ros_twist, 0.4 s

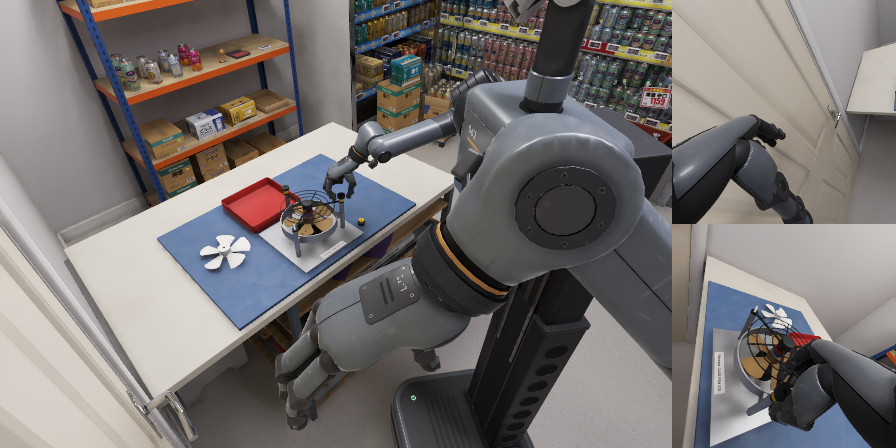R 351 -455 163, -1 2 -100, 99 -11 -1, 31, tips 17 23 123, 26 70 124, 6 70 125, -13 40 67. L 428 415 616, 0 0 -100, -100 0 0, 96, tips 17 13 122, 29 -106 123, 6 -107 125, -18 -107 121. Base. Camera 459 602 946, -6 -76 -65, -99 12 -5

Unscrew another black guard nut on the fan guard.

right_twist: {linear: {x: 0.005, y: -0.007, z: 0.002}, angular: {x: 0.01, y: 0.03, z: -2.01}}
right_gripper: {position: 0.031}
right_thumb: {thumb_x: 0.000, thumb_y: 0.000, thumb_z: 0.000}
right_index: {index_x: 0.000, index_y: 0.000, index_z: 0.000}
right_middle: {middle_x: 0.000, middle_y: 0.000, middle_z: 0.000}
right_ring: {ring_x: 0.000, ring_y: 0.000, ring_z: 0.000}
left_twist: {linear: {x: 0.000, y: 0.000, z: 0.000}, angular: {x: 0.00, y: 0.00, z: 0.00}}
left_gripper: {position: 0.096}
left_thumb: {thumb_x: 0.000, thumb_y: 0.000, thumb_z: 0.000}
left_index: {index_x: 0.000, index_y: 0.000, index_z: 0.000}
left_middle: {middle_x: 0.000, middle_y: 0.000, middle_z: 0.000}
left_ring: {ring_x: 0.000, ring_y: 0.000, ring_z: 0.000}
cmd_vel: {linear: {x: 0.000, y: 0.000}, angular: {z: 0.000}}
